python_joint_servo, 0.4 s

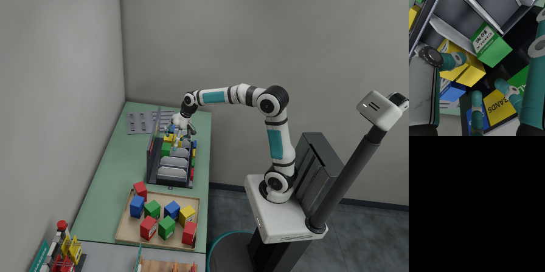R joints 46 17 103 12 46 -28, 487 -380 208, 27 -6 -96, 87 -42 27, 58, tips 0 -38 147, 110 -36 132, 22 30 146, -22 30 147, -112 -36 129. Torso joints 683. Base. Camera 654 774 1228, -21 -73 -65, -98 16 13
arm.servo_j([0.795, 0.305, 1.805, 0.212, 0.803, -0.482])
arm.gripper.move(0.058)
arm.move_thumb(0.000, -0.038, 0.147)
arm.move_index(0.110, -0.036, 0.132)
arm.move_middle(0.022, 0.030, 0.146)
arm.move_ring(-0.022, 0.030, 0.147)
arm.move_little(-0.112, -0.036, 0.129)
torso.move(0.683)
base.move(0.000, 0.000, 0.000)

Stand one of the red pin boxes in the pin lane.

arm.servo_j([0.618, 0.256, 1.818, 0.111, 0.875, 0.337])
arm.move_thumb(0.000, -0.037, 0.146)
arm.move_index(0.113, -0.037, 0.128)
arm.move_ring(-0.021, 0.030, 0.147)
